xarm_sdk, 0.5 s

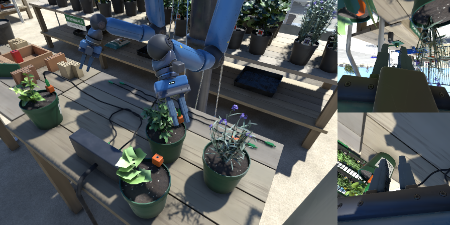R 419 -359 175, 47 -20 -86, -55 70 -46, 22. L 563 276 262, 40 60 -69, -77 63 11, 22. Base. Camera 946 491 669, -63 -42 -65, -56 83 0
right.set_servo_cartesian([418.6, -359.2, 174.8, -151.8, 12.7, -135.3])
right.set_gripper_position(196)
left.set_servo_cartesian([563.0, 276.2, 261.8, 171.2, 45.5, -136.0])
left.set_gripper_position(196)
base.move(0.0, 0.0, 0.0)

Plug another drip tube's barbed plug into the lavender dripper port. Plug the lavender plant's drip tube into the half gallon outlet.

right.set_servo_cartesian([372.0, -358.4, 132.3, -156.3, -4.8, -124.9])
left.set_servo_cartesian([459.5, 351.0, 230.6, 185.3, 44.4, -104.6])
base.move(0.0, -0.1, 0.0)
